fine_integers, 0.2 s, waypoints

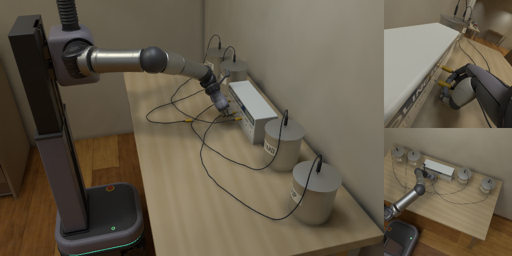R 620 -254 34, 49 -4 -87, -10 -100 0, 1, tips 14 28 90, 16 46 91, 6 38 54, -9 36 48. Base. Camera 185 -1408 795, 19 81 -56, 97 -24 -2
62036,-25367,3371,30155,-1449,7892,145,1381,2788,8978,1567,4594,9097,566,3791,5406,-864,3605,4816,0,0,0

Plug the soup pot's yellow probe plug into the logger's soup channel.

62903,-25331,3292,30039,-2043,7857,57,1923,5303,7276,2159,2423,7275,566,3794,5357,-863,3606,4765,15,0,1
